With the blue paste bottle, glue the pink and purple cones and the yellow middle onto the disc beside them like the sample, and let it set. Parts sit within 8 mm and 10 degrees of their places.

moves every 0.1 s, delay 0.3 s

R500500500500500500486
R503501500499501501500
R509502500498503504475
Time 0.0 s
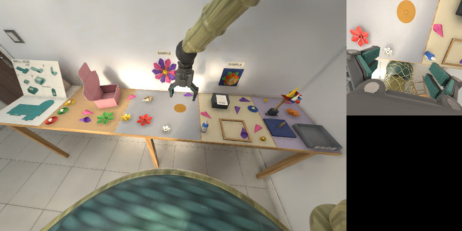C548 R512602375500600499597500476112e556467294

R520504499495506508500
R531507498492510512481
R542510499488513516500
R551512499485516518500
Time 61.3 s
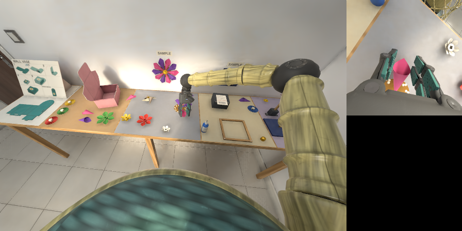C548 R518656393497593464402490481045e602552340

R499503500
Re502505500
R500500500500500500506
hold
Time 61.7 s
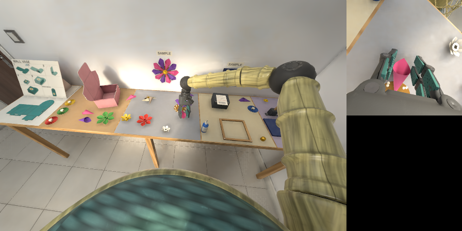C548 R518659392497593464402490481045e601554340

hold
hold
hold
hold
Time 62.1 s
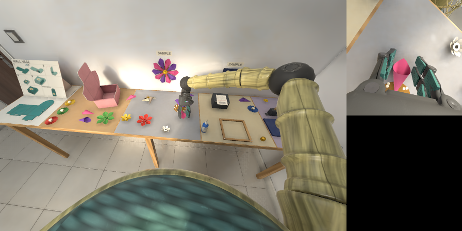C548 R518660392497593464402490481052e602555340

R500494500
R501487500
R503477500501500500500
R508468499502501500500
R519460498506502499500
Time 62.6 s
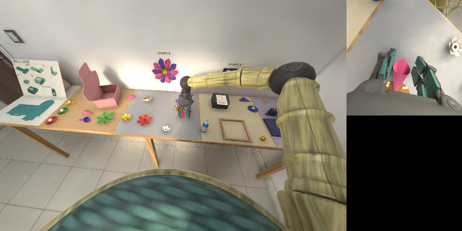C548 R518658392497593464402490481052e602554340

R529457496510504498500e531462475
R535459495514506497500e537462469
R536464496516506497500
R531472497515505498500
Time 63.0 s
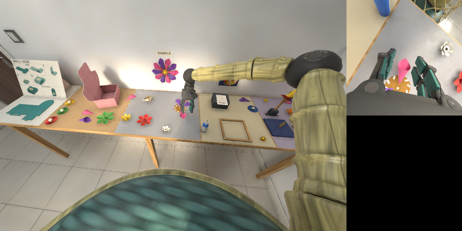C548 R524644392497596471402492482051e607544336

R523478497512504498500
R515486497508503499500
R509492498505502499500
R504496499
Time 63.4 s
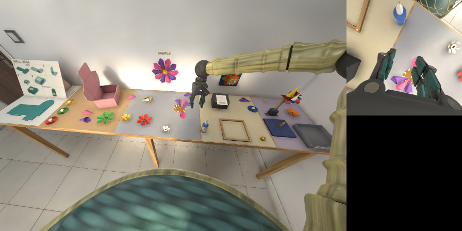C548 R538630391499600493401498490052e622528322

hold
R500500500500500500500
hold
hold
